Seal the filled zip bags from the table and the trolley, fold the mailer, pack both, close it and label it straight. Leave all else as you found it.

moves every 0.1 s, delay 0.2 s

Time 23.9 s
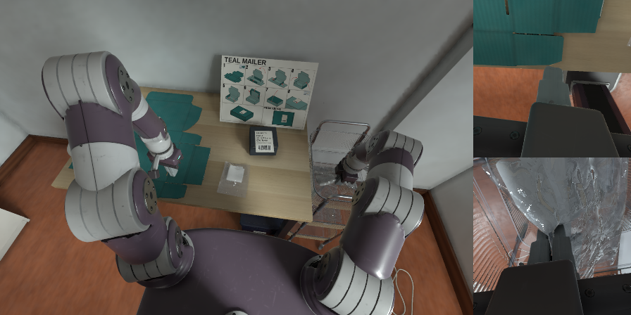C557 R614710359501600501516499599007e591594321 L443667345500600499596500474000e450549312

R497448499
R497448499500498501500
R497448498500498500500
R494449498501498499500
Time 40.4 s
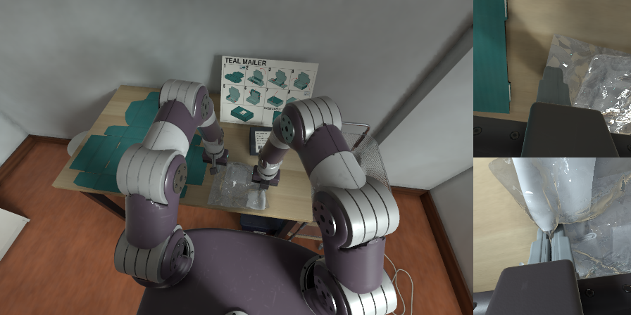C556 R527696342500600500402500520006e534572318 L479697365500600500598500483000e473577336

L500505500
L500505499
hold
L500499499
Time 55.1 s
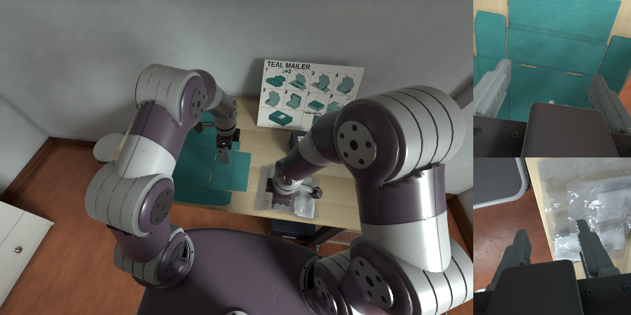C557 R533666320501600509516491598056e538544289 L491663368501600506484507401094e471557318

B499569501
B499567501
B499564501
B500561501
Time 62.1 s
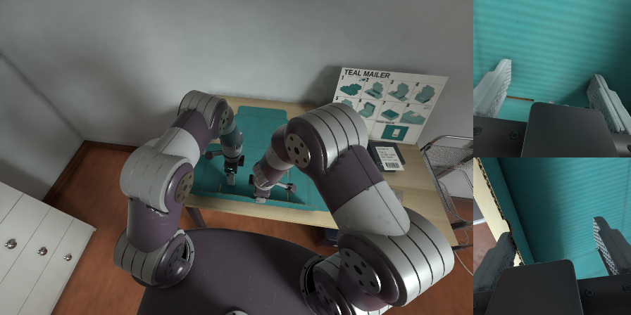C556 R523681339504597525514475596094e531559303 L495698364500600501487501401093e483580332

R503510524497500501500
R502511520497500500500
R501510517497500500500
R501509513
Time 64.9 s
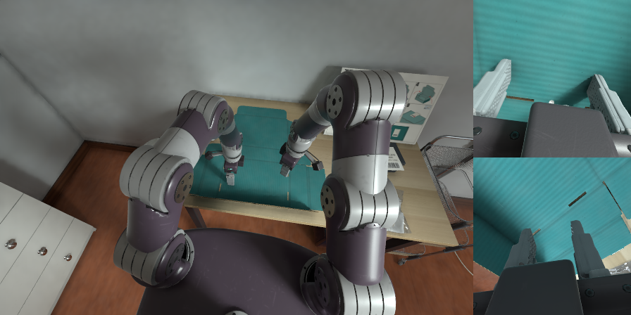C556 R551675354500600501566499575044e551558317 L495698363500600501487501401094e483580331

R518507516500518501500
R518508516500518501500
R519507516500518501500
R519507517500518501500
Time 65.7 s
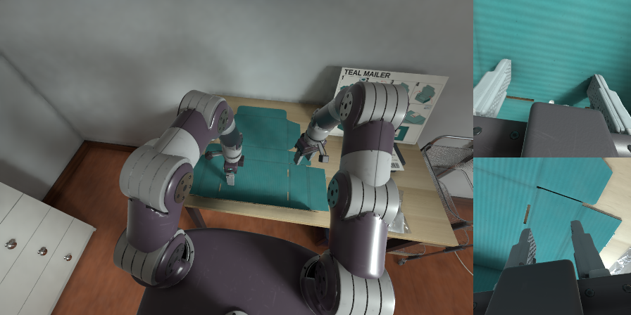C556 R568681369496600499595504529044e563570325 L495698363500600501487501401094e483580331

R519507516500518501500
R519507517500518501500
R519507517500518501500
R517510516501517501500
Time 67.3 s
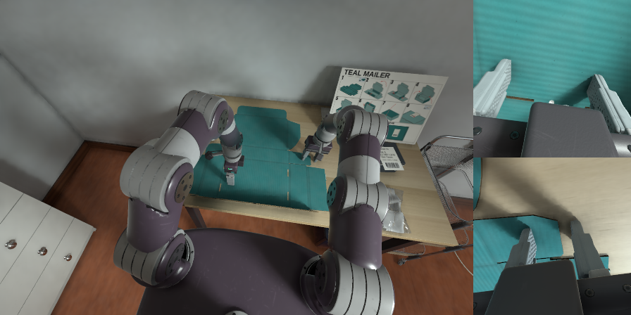C556 R581700381493600501599507486044e572593333 L495698364500600501487501401094e483580331

R490501503
R491501502
R492501501
R493501500
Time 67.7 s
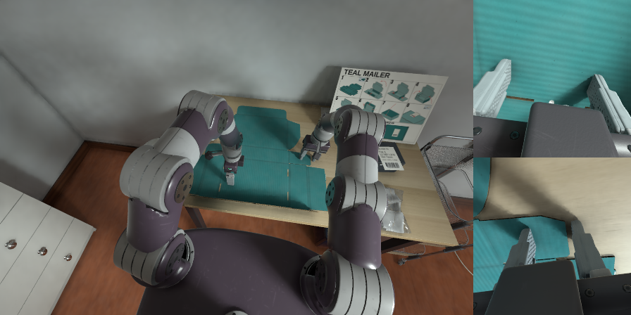C556 R578699382493600501599507486046e570593333 L495698363500600501487501401094e483580331

R495502500
hold
R496498500
R496493499
R495488500500500499500
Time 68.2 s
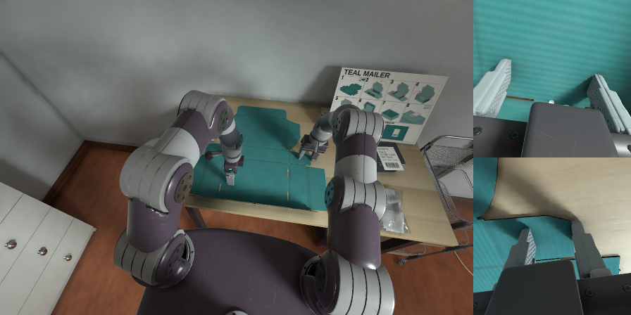C556 R577699382494600501599507486046e569593333 L495698363500600501486501401094e483580331

R494486500500500496500
R493484500499500495500
R492484499499500494500
R491484500499500495500
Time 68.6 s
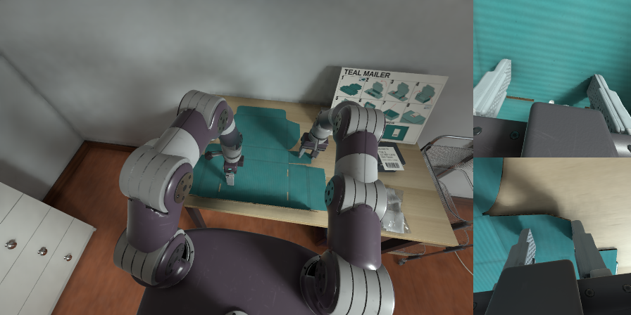C556 R576695382498600501599502486046e567588332 L495698363500600501487501401093e483580331

R492486500499500497500
R503496499500500504500
R513507498501500512500
R515516498502500516500
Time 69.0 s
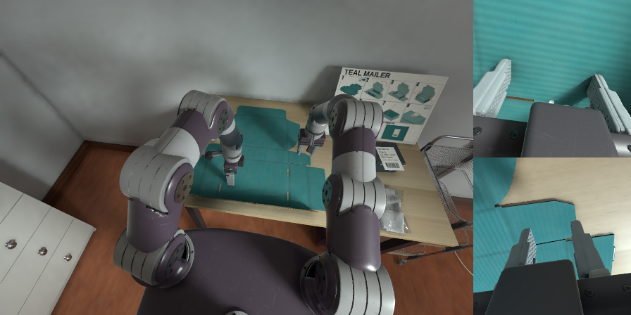C556 R574689382503600500599497486044e565585331 L495698363500600501487501401093e483580331

R510520498503500516500
R504516499503500515500
R500509500503500514500
R498503500502500509500
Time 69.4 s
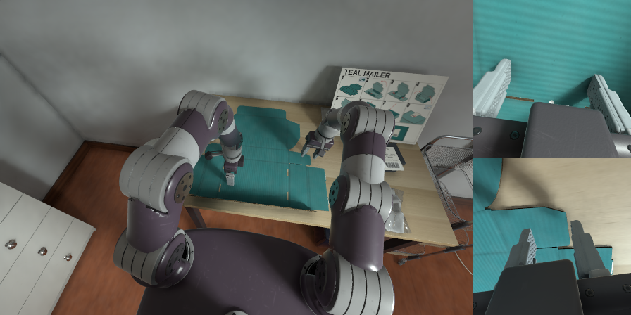C556 R579696381481598502597519486044e576593331 L495698363500600501487501401093e483580331

hold
hold
R500500500
hold
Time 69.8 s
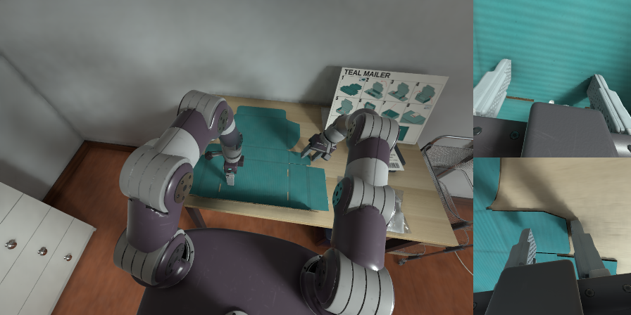C556 R578697382471596504595530487044e578595331 L495698363500600501487501401093e483580331

R497499500
R492498501500500501500
R491493501501500503500
R493486501503500505500
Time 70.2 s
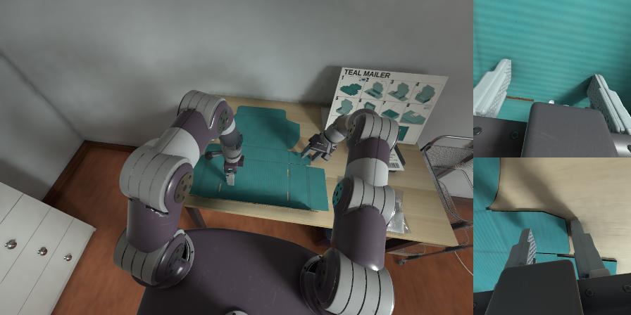C556 R578697382471595504595530487044e578595331 L495698363500600501487501401093e483580331

R494481500504501505500
R493479500505502505500
R490478501505502503500
R485478501505502500500
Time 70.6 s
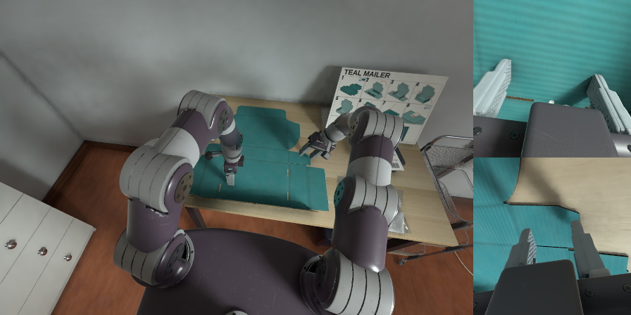C556 R575691382465593509592536487044e578588329 L495698363500600501487501401093e483580331

R480479502503501496500
R477481503501501492500
R473484504501501489500
R470488504500500487500
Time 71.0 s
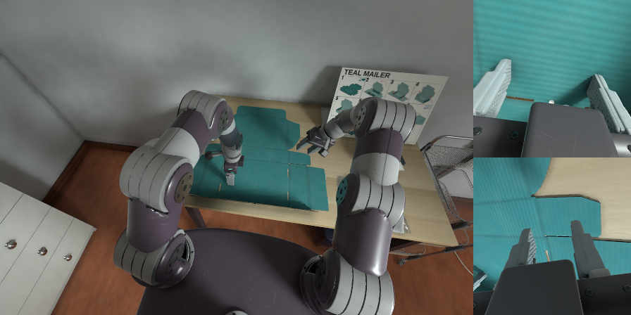C556 R568682383467593516593535487044e572577327 L495698363500600501487501401093e483580331

R472492504500500487500
R478497503499500490500
R482499502499500492500
R484501502499500492500
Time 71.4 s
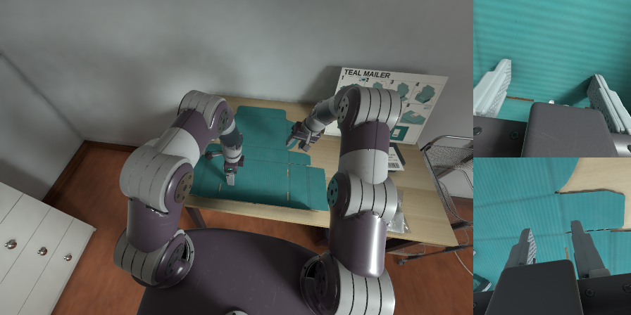C556 R557678385485597517598517487044e559572327 L495698363500600501487501401093e483580331

R481503503498500491500
R474507504497500489500
R471512504497500489500
R471517503497500493500
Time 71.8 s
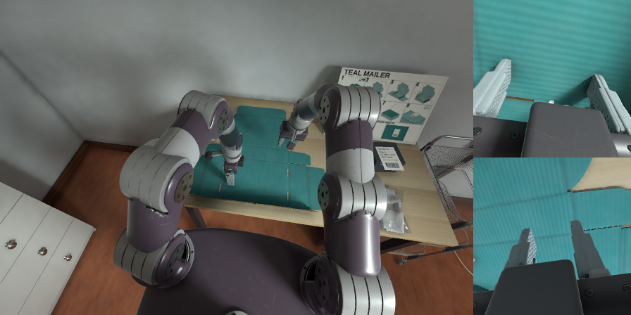C556 R549679386498599514599504487044e549574328 L495698363500600501487501401093e483580331

R474521503498500499500
R477524503500500504500
R483525502501500505500
R489524501
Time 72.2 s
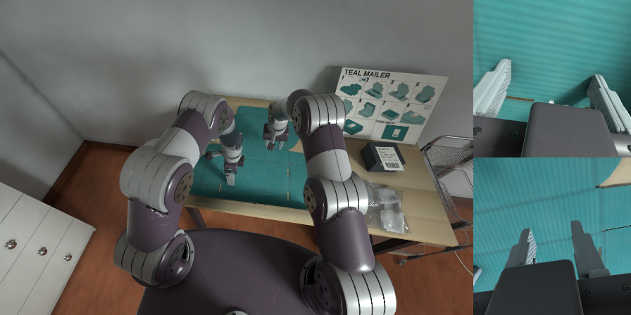C556 R537687387506599510599496487044e541584331 L495698363500600501487501401093e483580331

R494518500
R497511500
R501497499
R505476499
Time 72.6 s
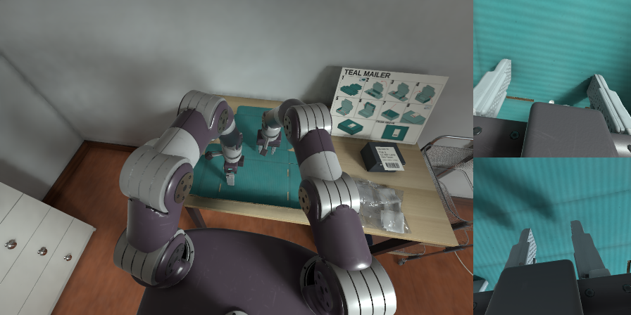C556 R533696388502599510599499487044e539590333 L495698363500600501487501401093e483580331

R512462498 L498503497
R520459497501500500500 L498495497
R526461495502500500500 L503488497
R528462494503501500500 L512483499500499500500
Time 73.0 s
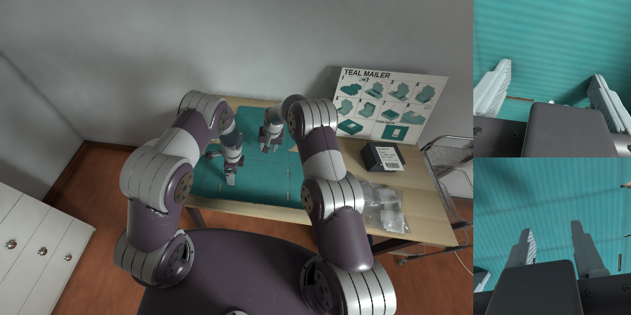C557 R536686387502599511599500487044e543579329 L495698362500600500486500401094e483579330

R531471495503501499500 L523487495
R533487497 L535494489500499500500
R534499499500500500500 L542500485
R535503500 L545501483
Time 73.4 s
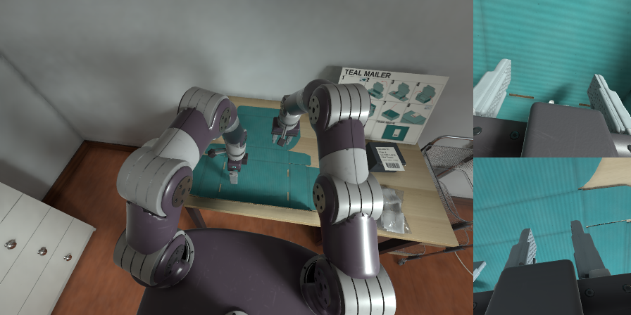C556 R549673386502599516599500486044e551569325 L502692361500600500487500401094e488576327

R526509501499500500500 L538504486
R510519501497500500500 L522511492
R499527501496500500500 L509513497
R495529502496500500500 L502511499
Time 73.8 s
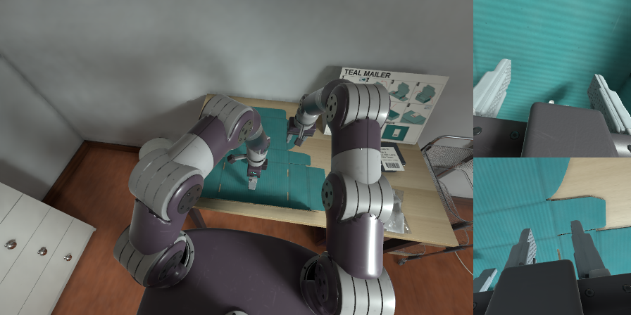C556 R561676387501599514599501486044e556573327 L519694355499600500488500401094e497580324

R496523501497500500500 L500508499
R498510499 L500506499
L499507499
hold
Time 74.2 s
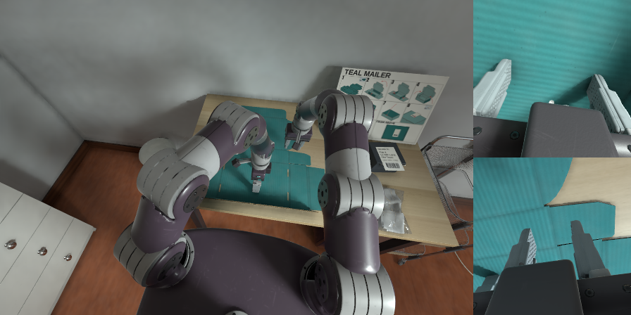C557 R560687387501600509599500487044e556582331 L521698355500600501488501401093e499582324

hold
R511487496502500499500 L499499499
R522472491504500499500 L499492499
R526465487504500500500 L496485499
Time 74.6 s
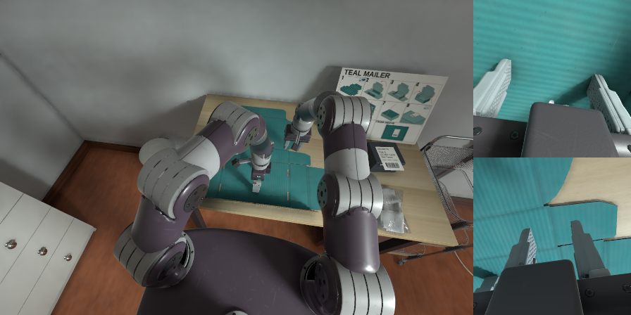C556 R560686387501600509599500487044e557579330 L521698356500600501488501401093e499582324

R526470487503500500500 L490483500
R525494490498500502500 L479490505
R524519494493500505500 L471497510
R523532497491500506500 L468501512
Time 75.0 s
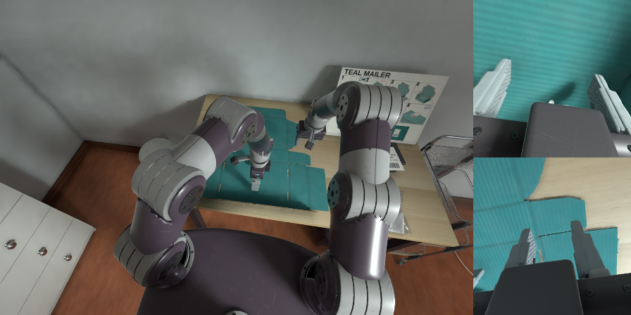C556 R571674383501599515599501487044e564570325 L517692356500600500488500401094e495577324

R521534497491500506500 L468501512
R512537497 L468500511
R503538498 L469500510
R498528499 L476507506
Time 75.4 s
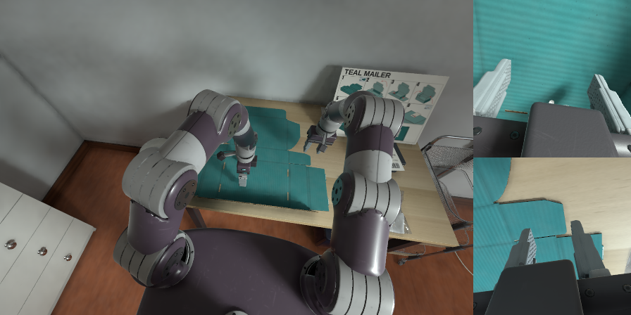C557 R581688381492600501599508486044e572586329 L504693360500600500488500401094e486576327

R498515500 L486513502
R499509500500500500500 L494512500
R500507499 L498508499
R500505499 L500506499
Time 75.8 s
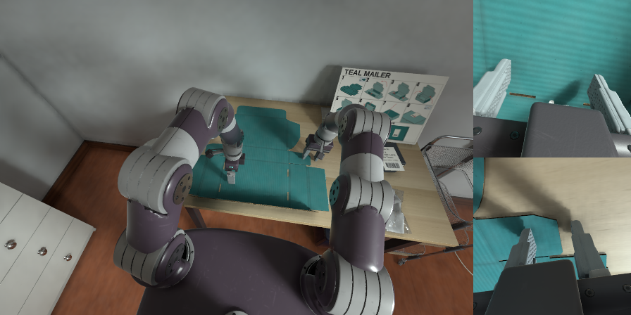C557 R581699381492600501599508486044e573593331 L495697363500600500488500401094e483579330

R499505499 L500507500
hold
hold
R494503500 L500507499
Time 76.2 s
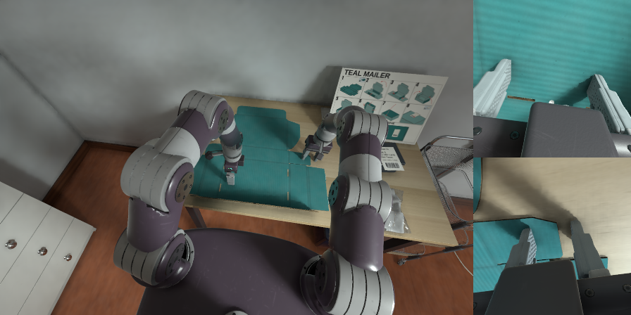C556 R581700382493600501599507486044e573594333 L495698364500600501488501401094e483580332

R490501500
R489501500
R491501501
R492501501
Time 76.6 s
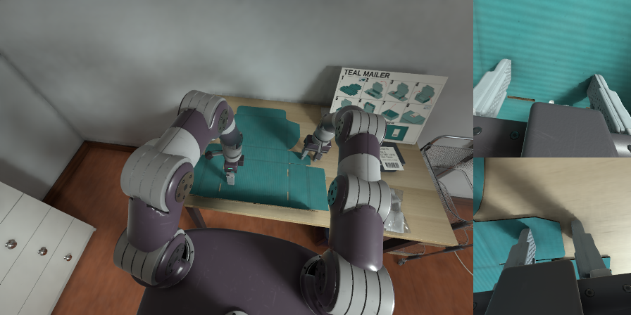C556 R579699382493600501599507486046e571594333 L495698364500600501488501401094e483580332

R493501501
R495502501
hold
hold
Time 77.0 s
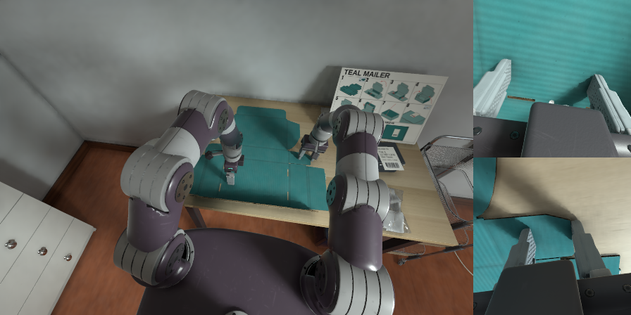C556 R577699382493600501599507486046e570594333 L495698364500600501488501401094e483580332

R496500501
R496497501
R496494501
R495492501
R495490501500500498500
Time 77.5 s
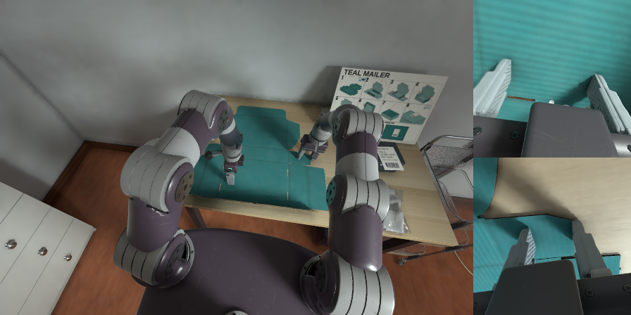C556 R577699382493600501599507486047e569593333 L495698364500600501488501401094e483580332

R494488501500500496500
R493486500499500495500
R492485500499500495500
R490485501499500495500
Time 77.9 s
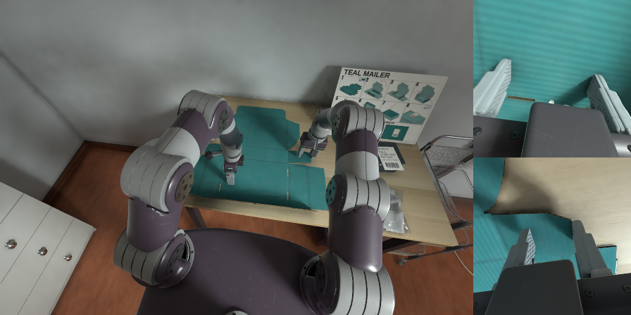C556 R576694383499600500599501487047e566588332 L495698364500600501488501401094e483580332

R490486501499500496500
R492492501 L500507499
R495498500
hold
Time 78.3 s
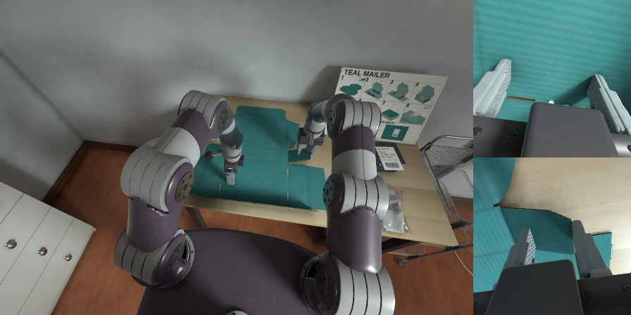C556 R574688383506600499599494487047e563585332 L495698364500600501488501401094e483580332

hold
R494498501499500495500
R491495502499500490500
R490494502499500488500
R494494501499500489500
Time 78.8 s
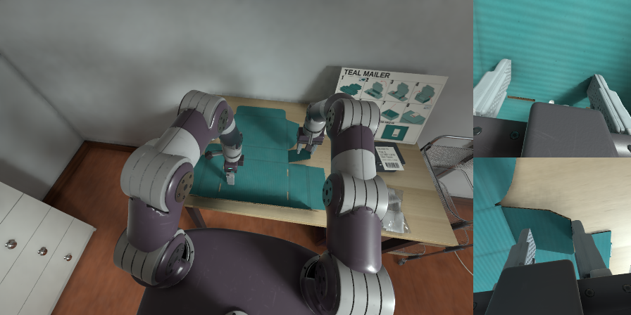C556 R572688383512599498598488487044e559584332 L495698364500600501488501401094e483580332

R503496500500500499500
R512499498501500512500
R516505497502500518500
R515512498503500519500
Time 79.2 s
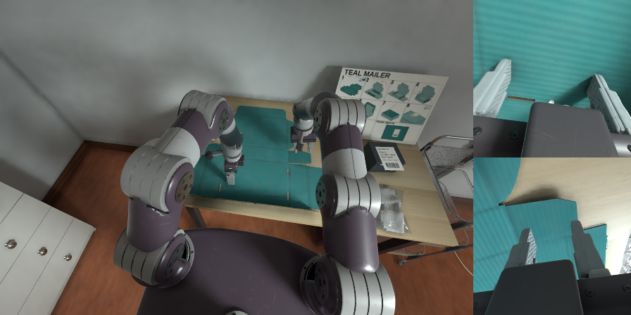C556 R572686383518598498597481487044e560584332 L496698364500600501488501401094e484580332

R512518499503500518500
R511521499503500518500
R505520499503500519500
R500516500503500518500
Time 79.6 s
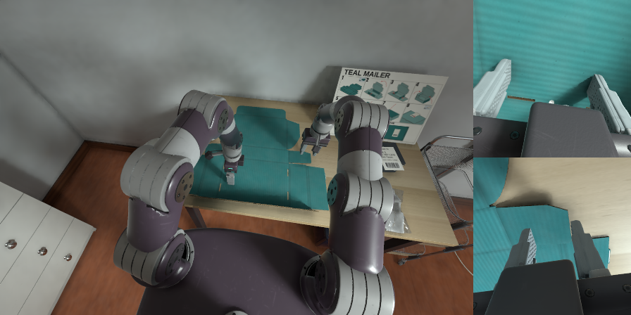C556 R578692382491600501599509487044e572590331 L495698364500600501488501401094e483580332

R498509500502500511500
R499503500
hold
hold
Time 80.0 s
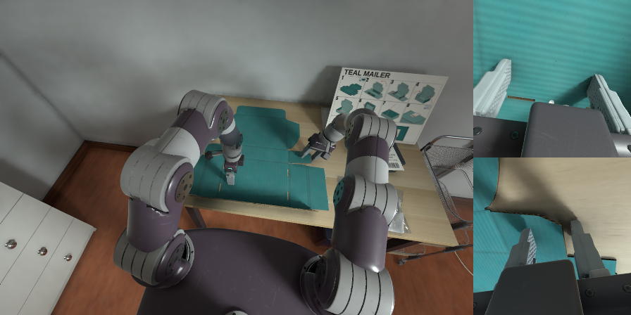C556 R578698382471596504595529487044e578596331 L495698364500600501488501401094e483580332

hold
hold
R499500499
hold
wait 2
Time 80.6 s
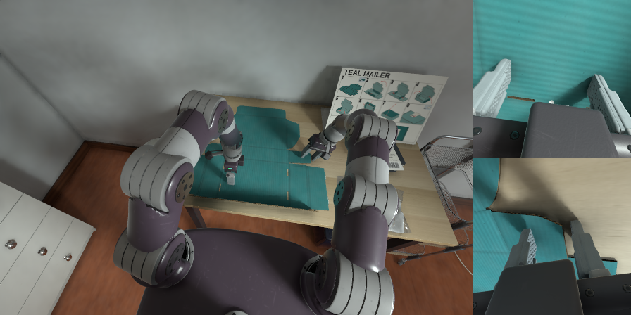C556 R578698382471596504595529487044e578596331 L495698364500600501488501401094e483580332

R495499500500500501500
R491496500500500503500
R492490501502500504500
R494483501504501505500
R493480501505502506500
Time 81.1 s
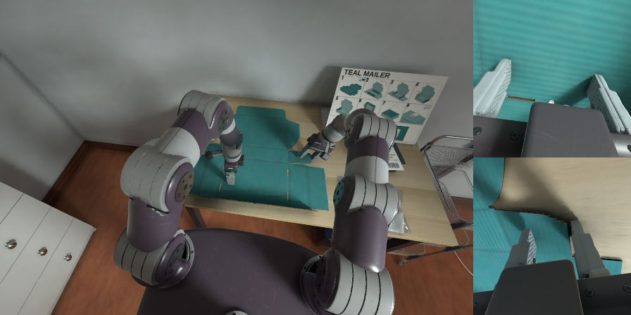C556 R576697382469595504594531487045e578594331 L495698364500600501488501401094e483580332

R491479501505502505500
R487478501505501501500
R483477502504501498500
R479479503502501494500
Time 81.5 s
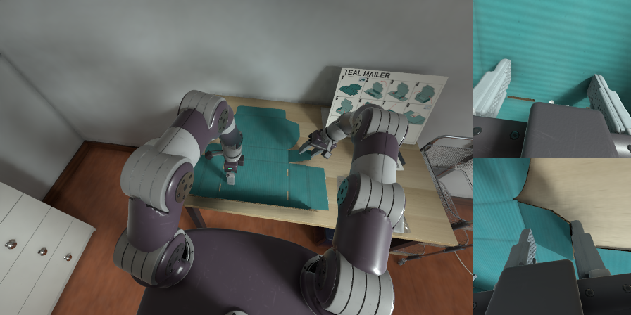C556 R573688383463592512592538488045e577585328 L495698364500600501488501401094e483580332

R475483504501501490500
R472487504501501488500
R470490504500501487500
R475495503499500489500
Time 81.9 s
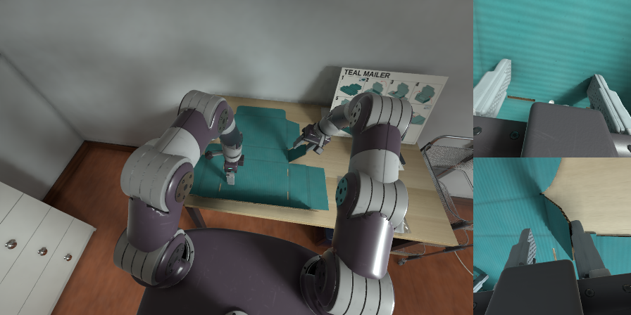C556 R564680384474595516595528487045e566575327 L495698364500600501488501401094e483580332

R480498503499500491500
R484501503499500492500
R483502503499500492500
R477506503498500490500
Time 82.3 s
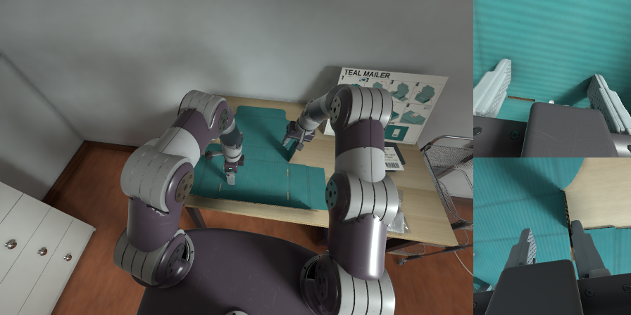C556 R554678385490598516598512487045e556572327 L495698364500600501488501401094e483580332

R472510503497500488500
R471515504496500491500
R472519504
R476523503499500502500
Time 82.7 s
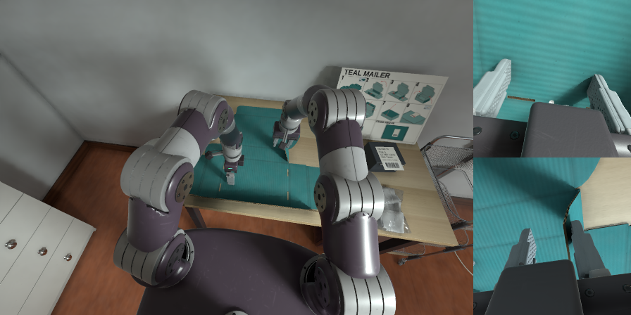C556 R544682387505599512599497487045e544578330 L495698364500600501488501401094e483580332

R480525503501500505500
R486524502501500505500
R491521501
R496515500
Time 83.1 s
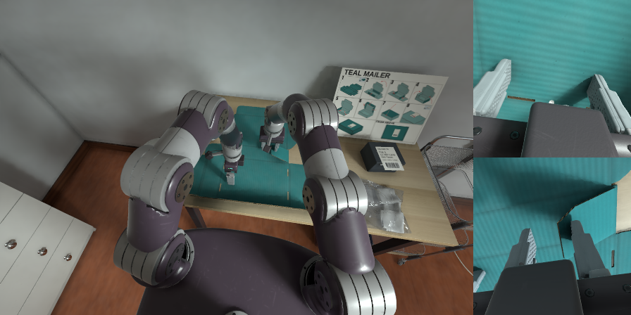C556 R534692388503599510599499487045e540587332 L495698364500600501488501401094e483580332

hold
R503488499
R508471499 L500506499
R516460498501500500500 L500499499
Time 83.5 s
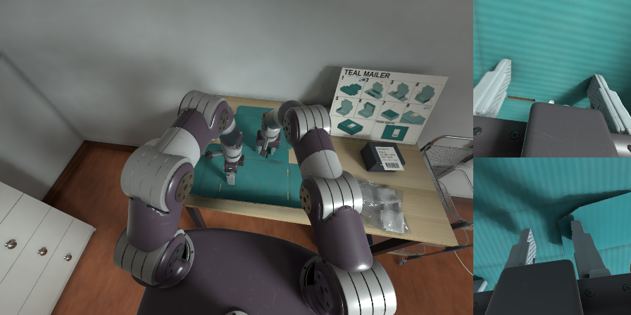C556 R533696388502599510599500487044e540589333 L495698364500600501488501401094e483580332

R523460496502500500500 L501492499
R528461495503500499500 L507485498
R530464494504500499500 L516483495
R532478496 L528490489
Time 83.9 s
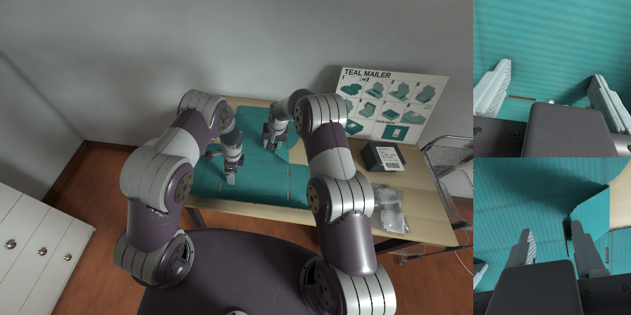C557 R540680387501599513599500487044e546574326 L496696363500600500488500401094e484577329

R534493499 L539497485
R535501501 L544501483
R532505501 L543502484
R519514500498500500500 L530508489
